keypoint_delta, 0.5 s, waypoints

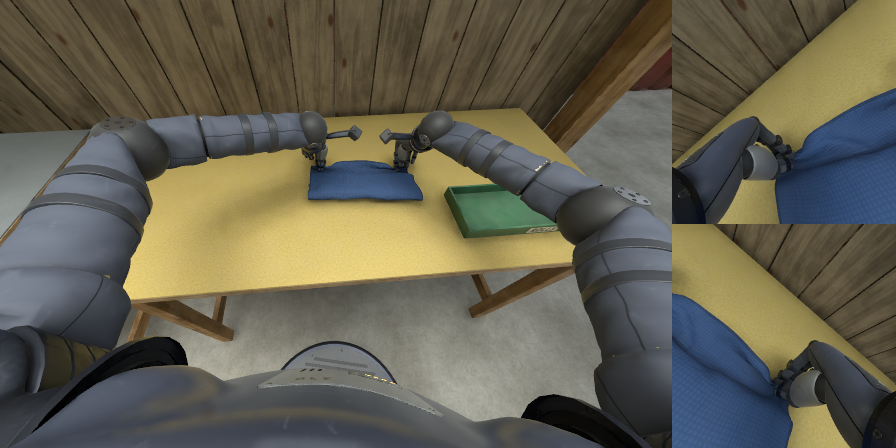R 194 498 561, 0 100 0, -8 0 100, 0, tips 15 38 126, 21 51 126, 4 51 126, -13 47 122, -28 49 109. L -48 498 560, 0 100 0, 8 0 -100, 0, tips 14 -40 126, 24 -52 126, 7 -53 126, -10 -40 66, -21 -39 59. Base. Camera 1314, 0 83 57, 100 0 0

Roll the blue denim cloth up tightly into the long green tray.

R502489496500500498500501498t506541477i497475487m501489493r500500500l500500500 L500489495500500498500501498t506459477i493521489m498519488r500500495l501499496 B500500500
